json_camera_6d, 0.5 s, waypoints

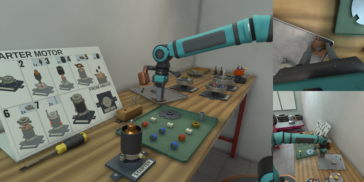R 124 32 983, -3 96 29, -37 26 -89, 46. Camera 339, 3 -96 -29
{"arm": {"position": [0.124, 0.032, 0.983], "rotation": [0.927, 0.133, -0.351, -0.374, 0.257, -0.891], "gripper": 0.046}}

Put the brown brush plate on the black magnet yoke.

{"arm": {"position": [0.104, 0.006, 0.896], "rotation": [0.983, 0.076, -0.165, -0.180, 0.279, -0.943], "gripper": 0.043}}
